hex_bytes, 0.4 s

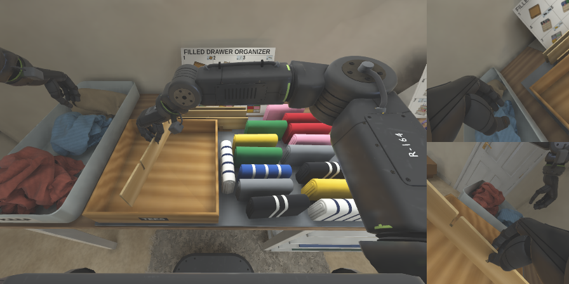R -168 349 300, -10 99 2, -99 -10 11, 0, tips 13 33 104, 19 46 105, 3 45 105, -11 45 102, -23 42 91. L -414 288 392, 0 100 0, -1 0 -100, 18, tips 13 -24 104, 18 -54 105, 3 -55 105, -10 -55 102, -23 -57 92. Base. Head 0 50. Camera 548, 0 77 64, 100 0 0

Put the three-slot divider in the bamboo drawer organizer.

7EE7E990A8647B4831FFF800800800800800800800800800800800800800800800800800800800800800C70800800800800800800800800800800800800800800800800800800800800
